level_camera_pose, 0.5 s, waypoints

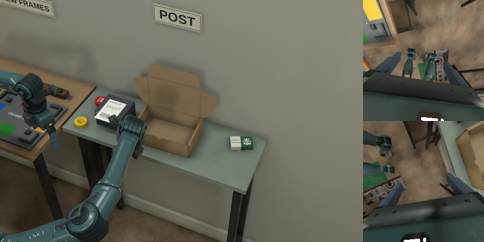R -184 1112 944, -22 95 24, 57 -8 82, 110. L -451 1073 1016, 0 100 0, 70 0 -72, 110. Base. Camera 1266, 0 71 71, 100 0 0
R454778486478595524557492582110 L387768504500600500570500428110 B500500500

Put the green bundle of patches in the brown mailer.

R466777476500600502543498590110
